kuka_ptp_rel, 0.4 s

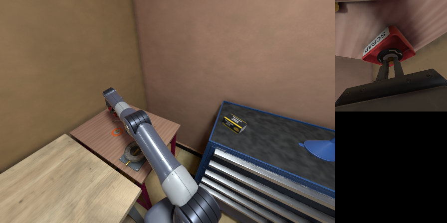R joints -17 74 13 -14 58 -158, 843 195 63, 60 -3 -80, 3 100 -1, 17. Torso joints 476. Base. Camera 21 121 612, 71 -30 -64, -39 -92 0

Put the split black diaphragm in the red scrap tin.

PTP_REL {A1 -0.24, A2 1.18, A3 2.26, A4 -1.30, A5 -3.14, A6 2.23}
GRIP(12.9)
